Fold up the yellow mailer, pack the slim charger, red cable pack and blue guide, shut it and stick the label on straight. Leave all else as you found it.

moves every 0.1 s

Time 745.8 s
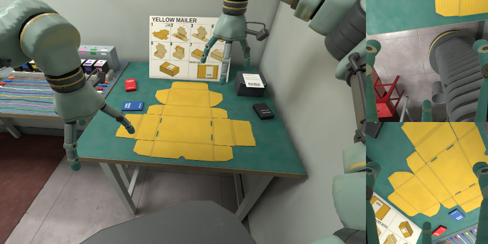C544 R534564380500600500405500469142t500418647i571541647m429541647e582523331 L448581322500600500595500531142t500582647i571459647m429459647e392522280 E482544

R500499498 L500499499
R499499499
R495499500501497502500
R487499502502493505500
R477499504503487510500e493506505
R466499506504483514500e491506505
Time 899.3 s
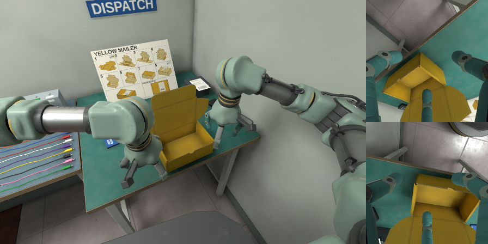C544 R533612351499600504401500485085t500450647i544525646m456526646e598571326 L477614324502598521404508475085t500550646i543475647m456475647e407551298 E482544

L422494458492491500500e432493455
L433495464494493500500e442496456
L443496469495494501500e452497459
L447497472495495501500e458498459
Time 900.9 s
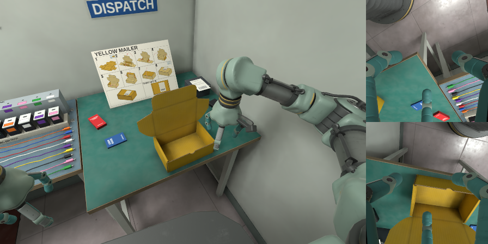C544 R534612351500600504401500486085t500450647i544525646m456526646e599572327 L411612290499600504412501453085t500550646i543475647m456475647e361550240 E482544

hold
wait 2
R501498499 L501499499
R501499500
L502499500
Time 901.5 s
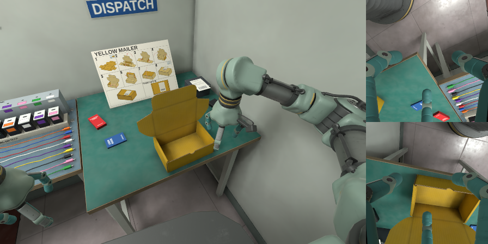C544 R534612351500600504401500486085t500450647i544525646m456526646e599571326 L411612290499600504412501453085t500550646i543475647m456475647e361550240 E482544

hold
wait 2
L500499499
hold
B503501497
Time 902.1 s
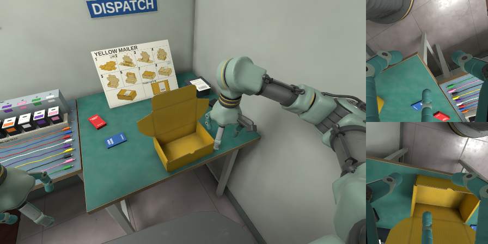C544 R534612351500600504401500486085t500450647i544525646m456526646e599572326 L412612291499600504412501453085t500550646i543475647m456475647e361550240 E482544

B511505490
B523512479
B535518468
L496502503499500499500 B544522460
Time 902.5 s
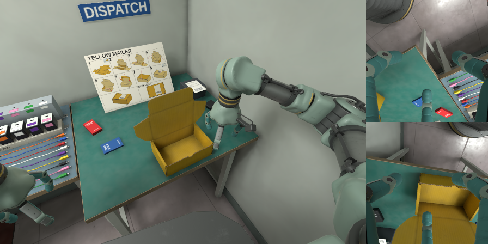C543 R533612352499600504401500486085t500450647i544525646m456526646e596572329 L411612292499600504412501453085t500550646i543475647m456475647e359550243 E482544

B549524456
B549525455
B546523457
B539519464
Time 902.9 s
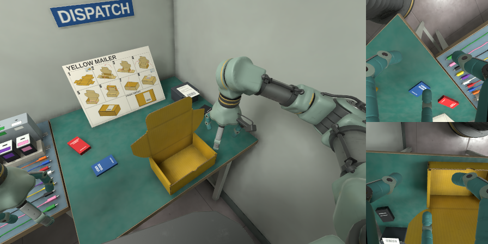C544 R535613351500600503401501486085t500450647i544525646m456526646e600572325 L412613290500600503412501453085t500550646i543475647m456475647e363550239 E482544

L504496496 B529514473
B516509484
hold
hold
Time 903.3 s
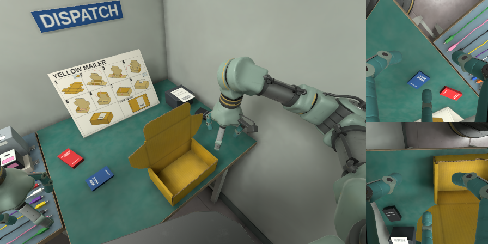C544 R535612350500600503401500486085t500450647i544525646m456526646e600571324 L412613289500600503412501453085t500550646i543475647m456475647e362549238 E482544

hold
hold
hold
hold
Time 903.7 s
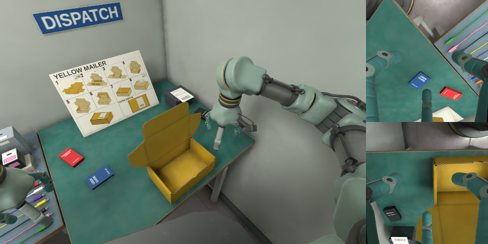C544 R534612351500600504401500486085t500450647i544525646m456526646e598572327 L411612291499600503412501453085t500550646i543475647m456475647e361550241 E482544

hold
hold
hold
R504506520504501503500t500497500i503502500m498501500
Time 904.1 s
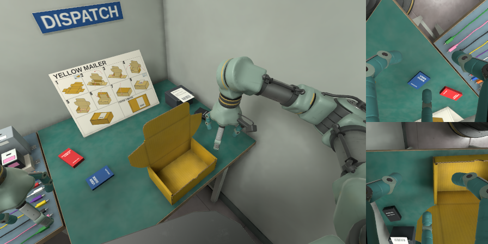C544 R534612351500600504401500486085t500450647i544525646m456526646e599572326 L412612290499600503412501453085t500550646i543475647m456475647e361550240 E482544

R507514543508502506500
R509522562511503508500t500497500
R510523569513503509500e488544491
R508523570514503510500e482544493
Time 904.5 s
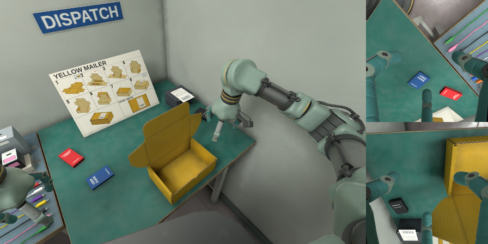C544 R536617367493599512401494488091t500446647i546527646m454527646e597580324 L411612291499600503412501453085t500550646i543475647m456475647e361550240 E482544

R506521570514504510500e476542495
R502520569514504509500
R498519570515504509500 L500499499
R493518570515503509500
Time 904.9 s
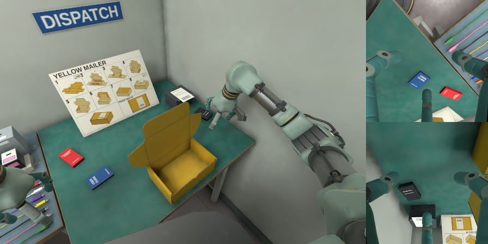C544 R536624389483595526402485490091t500446647i546527646m454527646e590592323 L411612291499600503412501453085t500550646i543475647m456475647e361550240 E482544

R490517571515503509500
R486516571515503509500
R483515571515504509500
R480513567514504509500
